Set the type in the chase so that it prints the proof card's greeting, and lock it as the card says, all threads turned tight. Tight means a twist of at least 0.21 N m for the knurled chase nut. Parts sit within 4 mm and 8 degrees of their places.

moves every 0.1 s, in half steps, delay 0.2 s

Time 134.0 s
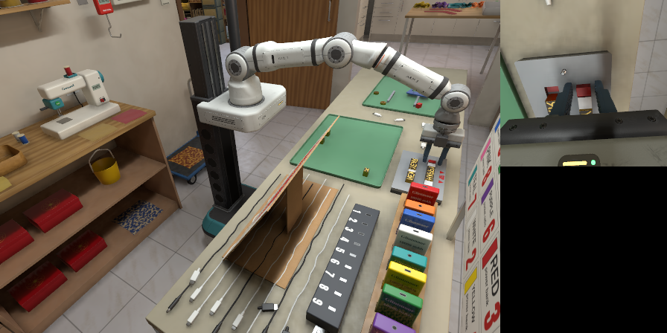C536 R644657448499600500585500448034e569569493

R487412505500510500500
R473390509500514500500
R455384515502518499500
R434390523502520499500
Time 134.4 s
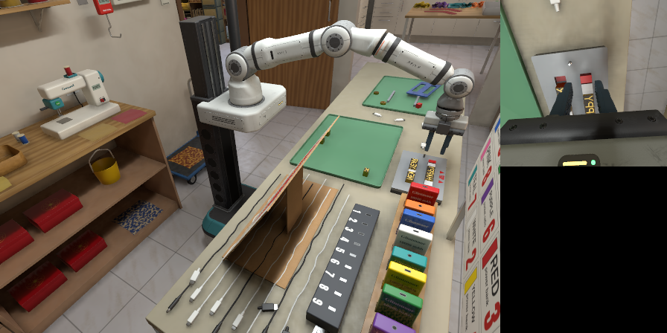C536 R642644449500600500583500444034e567560494

R416404531500520500500
R399426537501518502500
R387448541501518502500
R379470544501520502500
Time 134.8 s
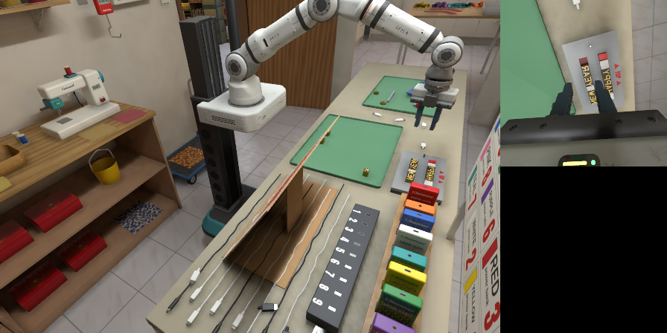C536 R628623453500600500574499433034e556534499

R376482546501520502500
R376492546501520502500
R375498544501520502500
R375502544501520502500
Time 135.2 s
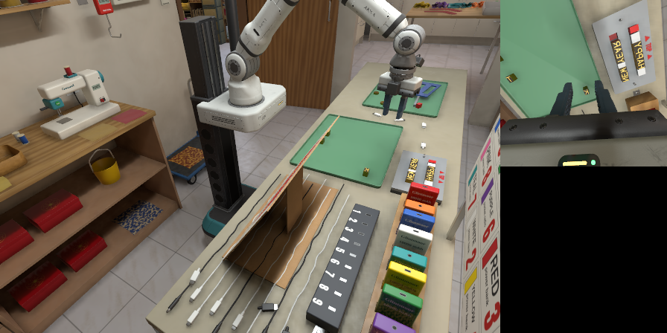C536 R604616462500600500564500424034e540512507

R376502546501518502500
R386500543500518500500
R400500536500516500500
R427500525501512502500
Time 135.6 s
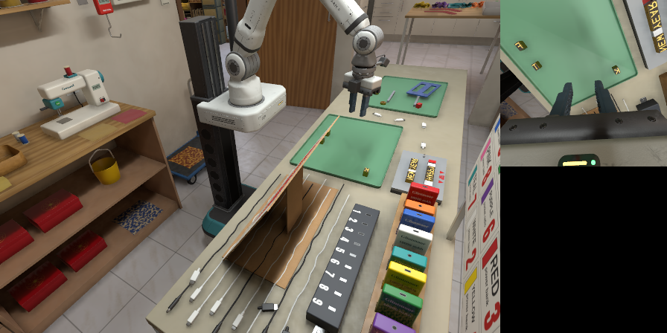C536 R578616471500600500553500415034e524500515

R455502515501506502500
R481502507
R493500504501502502500
hold
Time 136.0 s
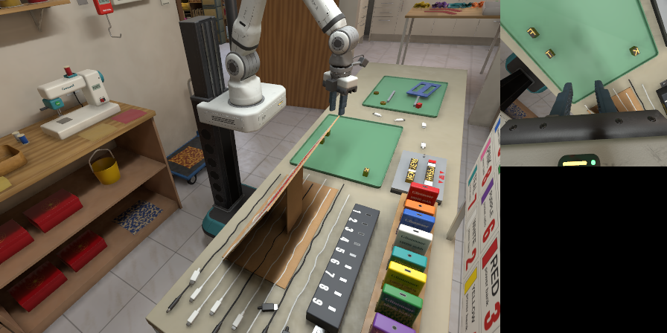C536 R565617476500600500547500412034e513494520

R502500499
B499500500
B492500500
B480500500
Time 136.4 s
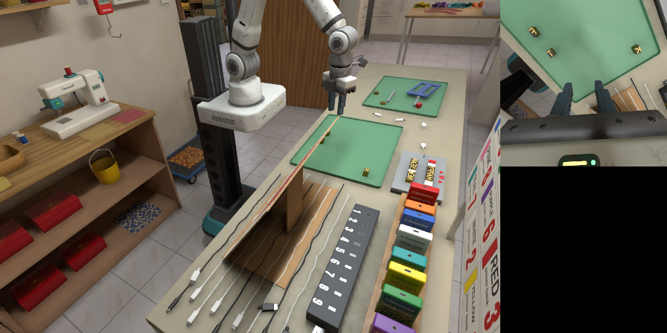C536 R564617476500600500546500411034e513494520

B469500500
R495496503 B464500500
B468500500
B478500500
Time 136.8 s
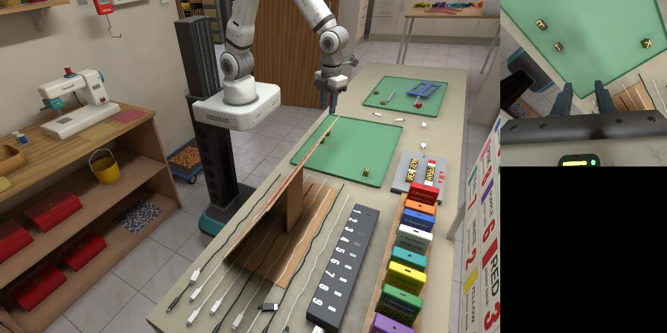C536 R557616481500600500546500411034e507494524

B490500502
B497500506
B500500513
B500500523
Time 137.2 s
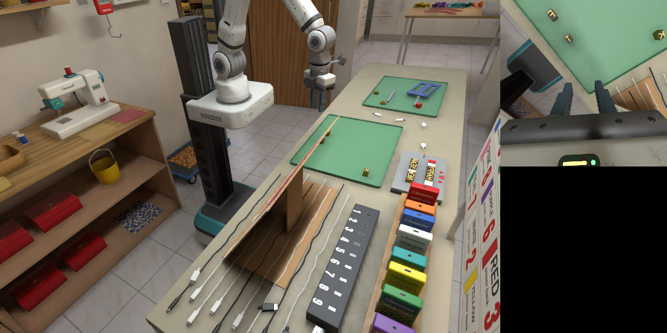C536 R550616485500600500546500411034e499494529

B500500533
R501500502 B500501543
B501501553
B501501562
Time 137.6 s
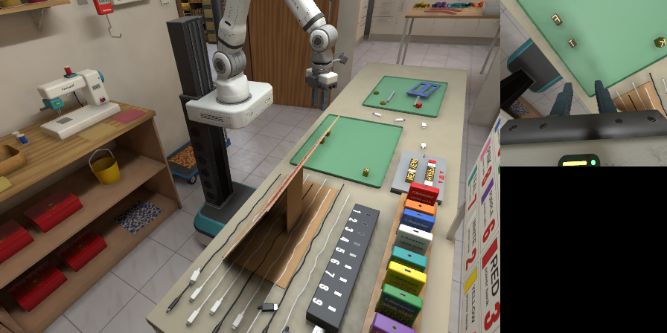C536 R553616489500600500550500413034e500494530

R501500502500498500500 B501502570
B501503578
B500503585
B501504593
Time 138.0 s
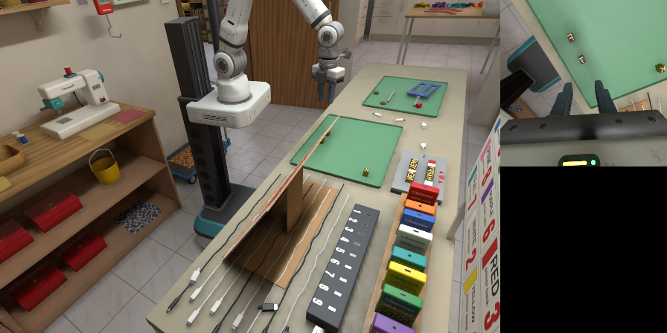C536 R562617501500600500561500421034e503494535

R501500502 B501506600
B501506608
B500507612
B502510616
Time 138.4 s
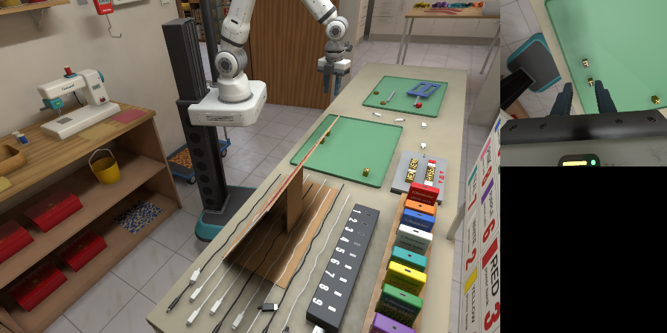C536 R571617520500600500575500433034e507494542

B502511618
B501511620
B501513621
R497498499 B503517617
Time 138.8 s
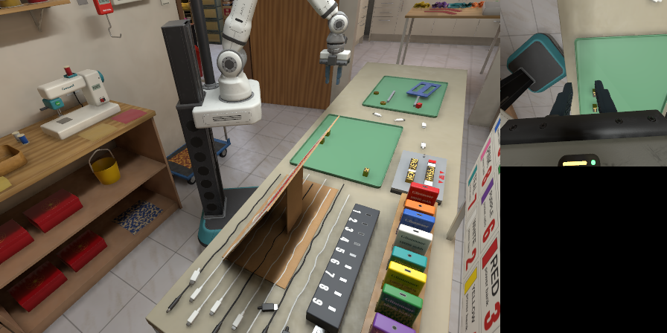C536 R578617548499600500589501454034e510494553

B504518616
B500514618
B504519614
B507525593
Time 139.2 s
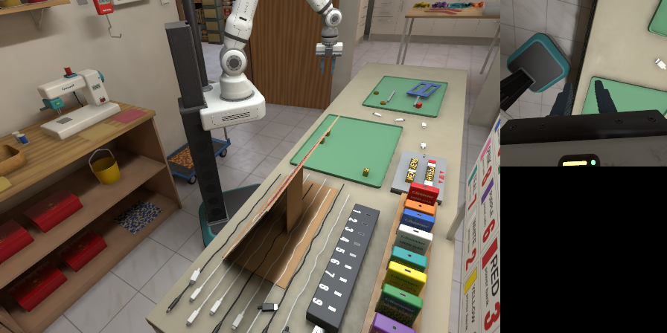C536 R577617580499600500598501480034e510494565

B502517578
R498496480 B500517583
B501523576
B500524573
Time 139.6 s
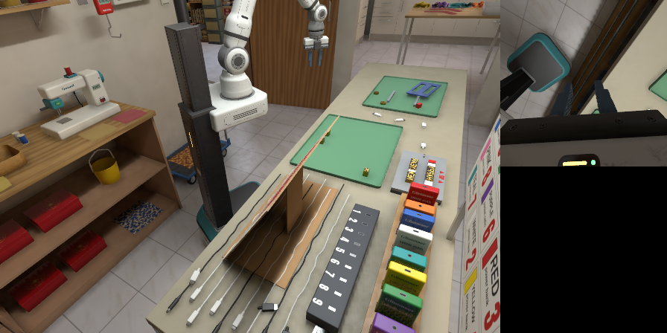C536 R569616610500600500600501507034e508494580

B498521575
B501525570
B501529555
B498525548
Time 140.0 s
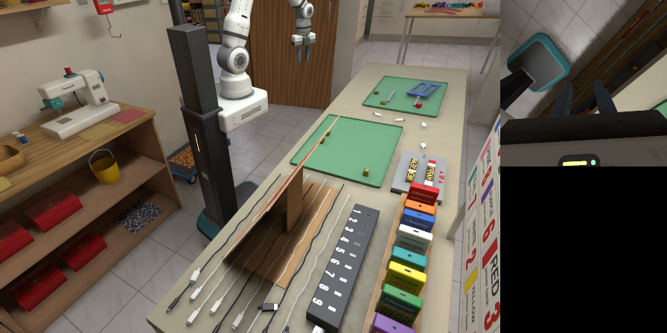C536 R557616630500600501596500528034e504494589

R503496486 B497526548
B497529542
R499504510 B495529540
B495529537
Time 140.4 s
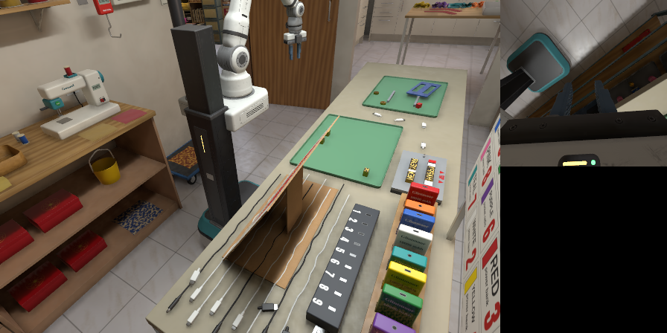C536 R549616643500600500592500539034e501494596

B496530530
B497531522
hold
hold
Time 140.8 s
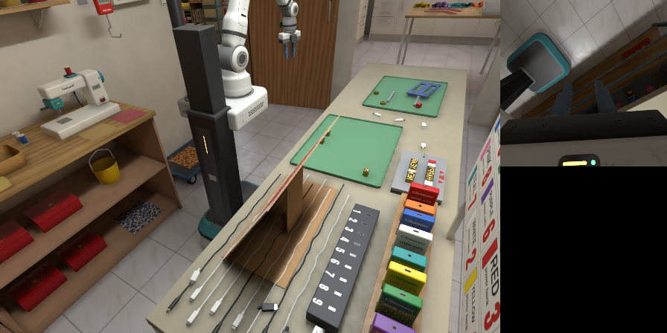C536 R543616649500600500589500545034e499494599

R501498497
hold
R502500499500502500500
hold
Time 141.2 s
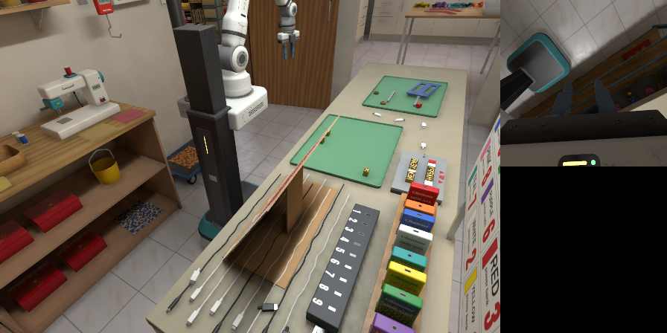C536 R543616650500600500589500546034e498494599

hold
B500500500
B499500499
B497500499
B494500499
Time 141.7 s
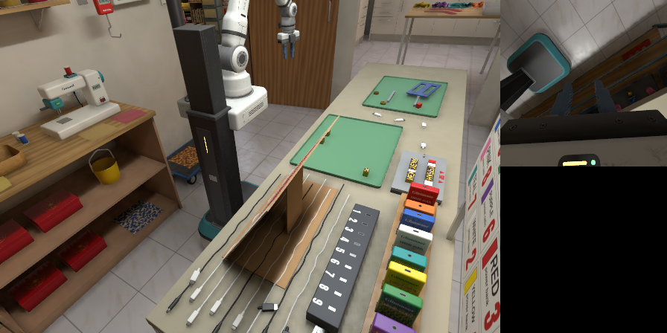C536 R543617650500600500589500546034e498494599

B491500499
B488500499
B486500499
B483500499
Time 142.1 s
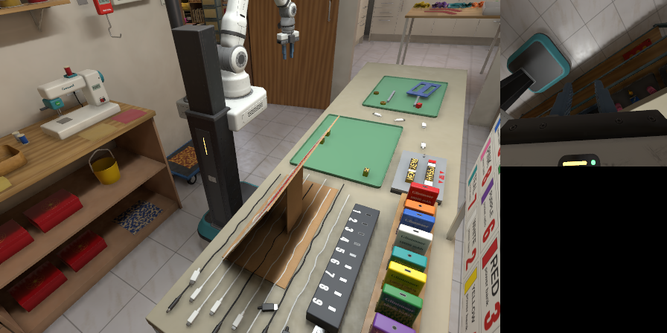C536 R541617648500600500589500546034e497494597

B480500499
B477500499
B474500500
B471500500
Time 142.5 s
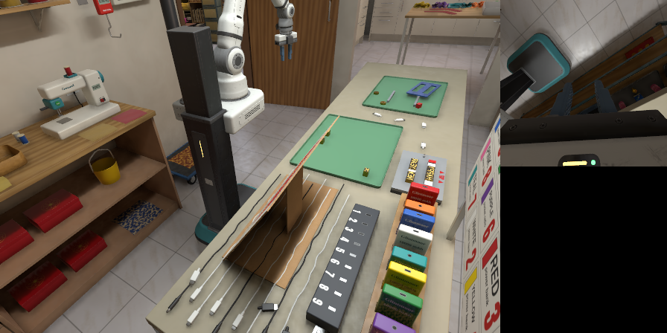C536 R538617642500600500589501545034e493494591

B469500501
B466499501
B464499501
B461499501
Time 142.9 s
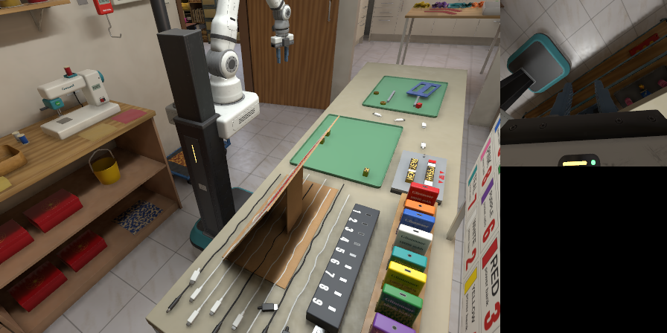C536 R532617632500600500589500545034e487494581

B459499501
B456499501
B454499500
B452499500
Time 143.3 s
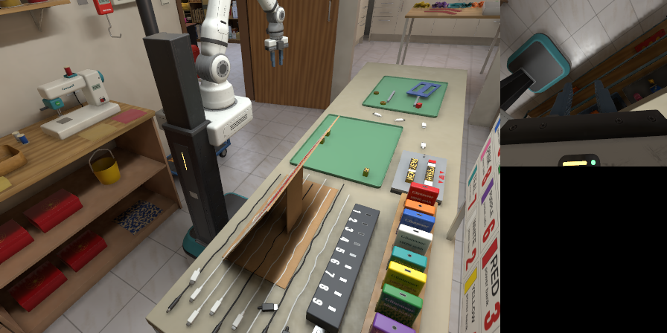C536 R523617619500600500589500545034e478494568

B451499500
B448499499
B446499499
B445499499
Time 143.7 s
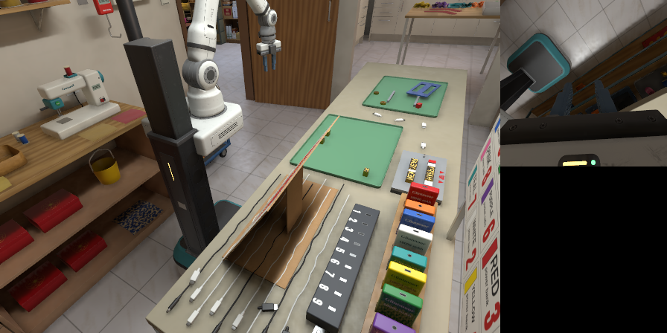C536 R513617603500600500589500545034e468494552

B443499498
B441499498
B440500498
B439500497
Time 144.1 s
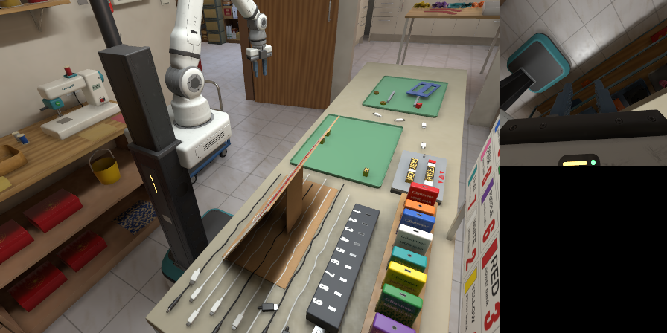C536 R500617584500600500589500545034e455494533

B438500497
B436500497
B435500496
B435500496
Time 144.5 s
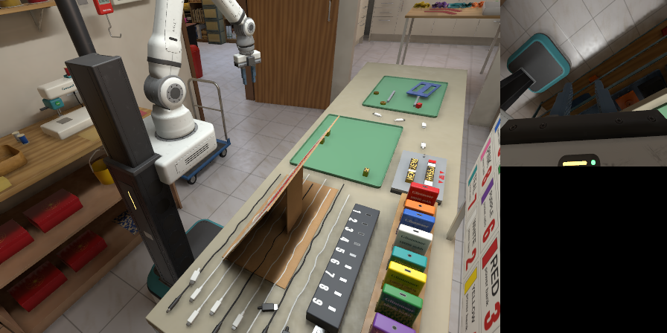C536 R486617563500600500589500545034e442494512

B434500496
B433501495
B433501495
B433501496
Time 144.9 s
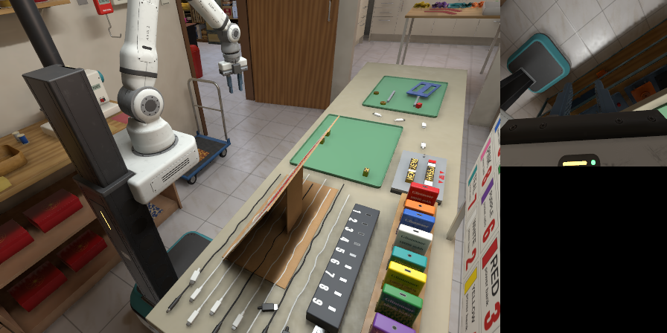C536 R472617540500600500589500545034e427494490

B433501497
B432501497
B432500498
B433500498
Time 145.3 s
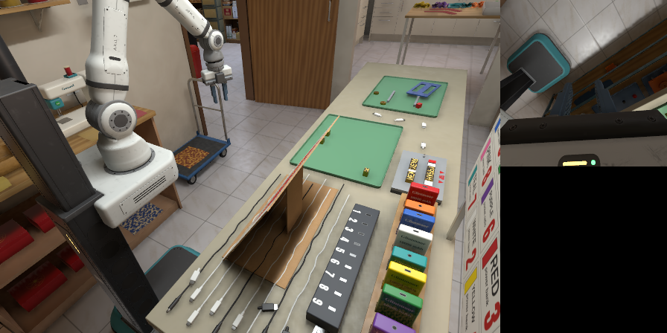C536 R457617517500600500590500544034e412494466

B433500498
B433500498
B434501497
B435501497
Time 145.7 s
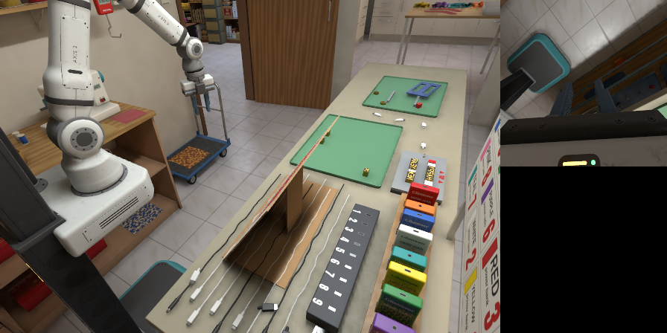C536 R442617494500600500590500544034e396494443

B436501498
B437500499
B437500499
B438500499
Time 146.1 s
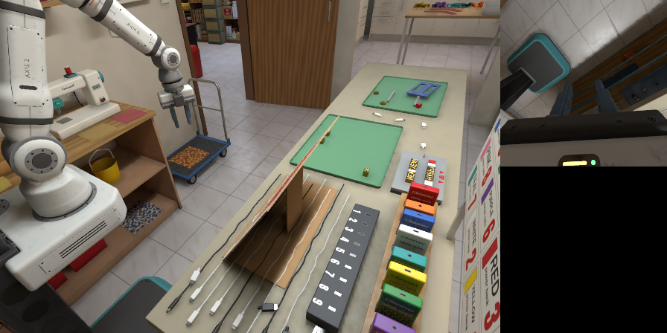C536 R427617471500600500590500544034e382494421

B440500499
B442500499
B443500498
B445500498
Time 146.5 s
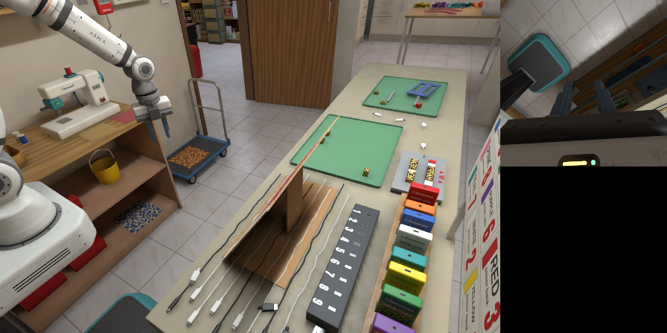C536 R413616450500600500590500544034e367494400

B446500498
B448500498
B450501498
B452501498
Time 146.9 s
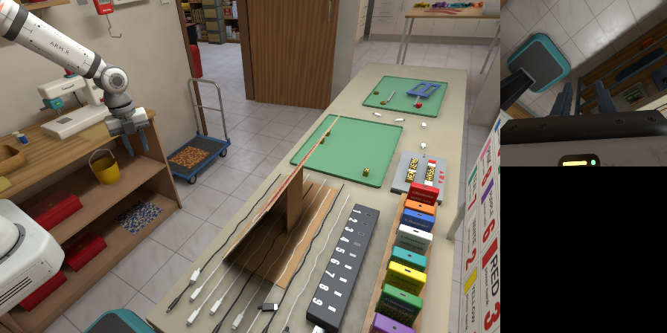C536 R400617431500600500590500543034e354494381

B454500499
B457500499
B459500499
B461500499
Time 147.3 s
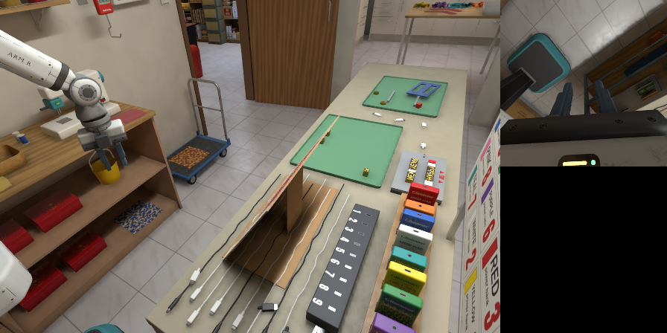C536 R389617414500600500590500543034e343494364

B464500499
B466500499
B469500499
B472500499
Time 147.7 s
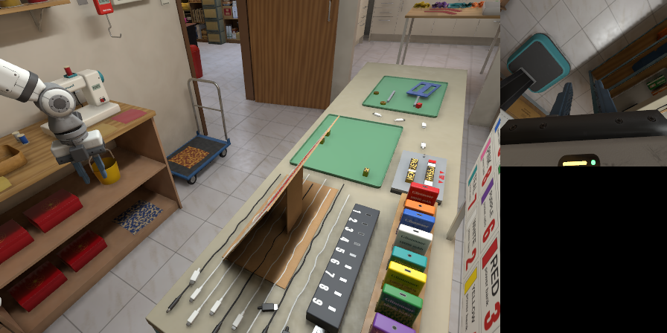C536 R380616401500600500590500543034e334494351

B474500499
B476500498
B480501498
B483501498
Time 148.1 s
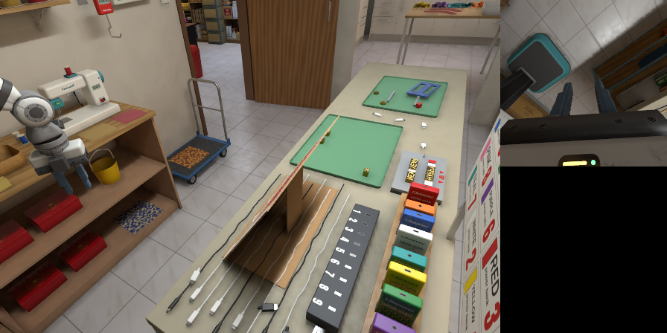C536 R373617391500600500590500543034e327494341

B485501499
B488501499
B491501499
B494501499
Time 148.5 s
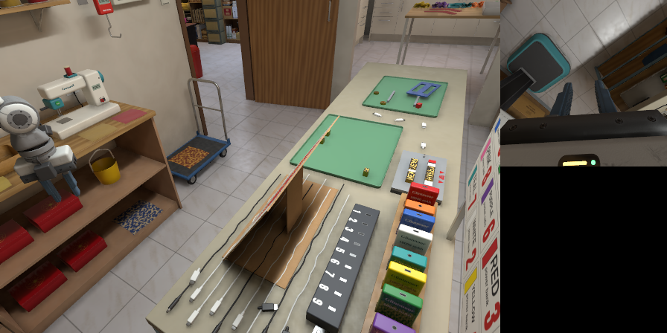C536 R369617385500600500590500543034e323494335

hold
hold
hold
B500500499
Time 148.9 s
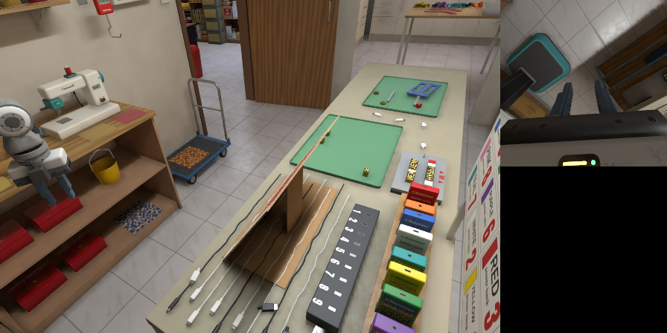C536 R368617382500600500590500543034e322494333

B500500496
B500500489
B500500480
B500500470
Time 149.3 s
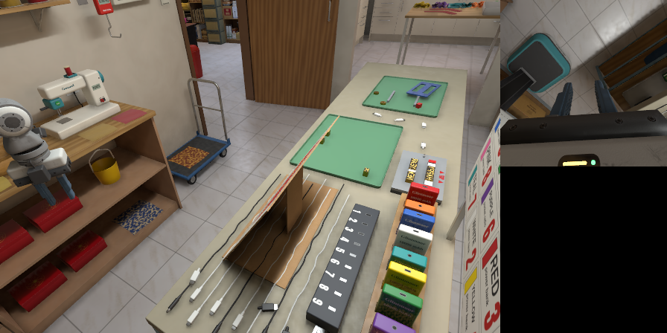C536 R368617382500600500590500543034e322494333

R502500499 B500499460
B500499450
R502500499 B500499441
B500498431
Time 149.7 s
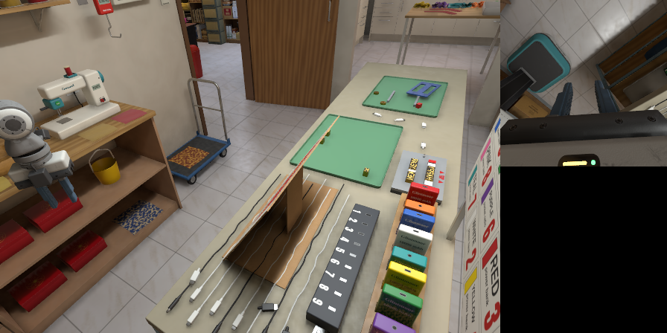C536 R372616378500600500592500539034e323494331

B501498424
R502500499 B501497414
B501496406
B501495399
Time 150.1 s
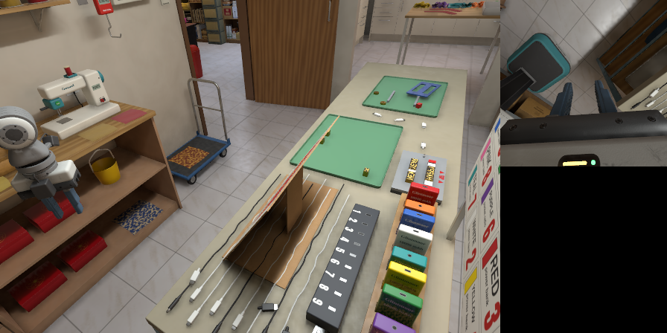C536 R381616368500600500596500527034e327494327

B500494393
B499493390
R497500499 B500491385
R501500497500502500500 B501489381
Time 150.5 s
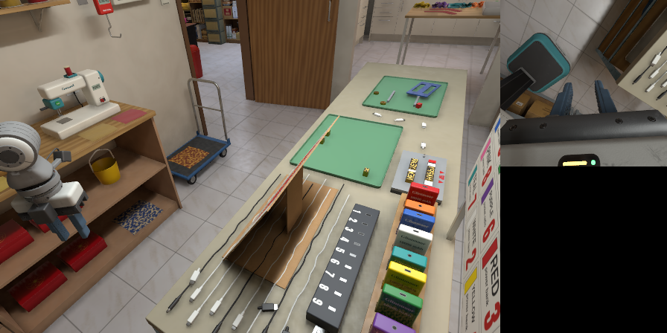C536 R394617349499600500600501508034e333494320

B501488377
B501487373
B505483377
R507504496 B506483383
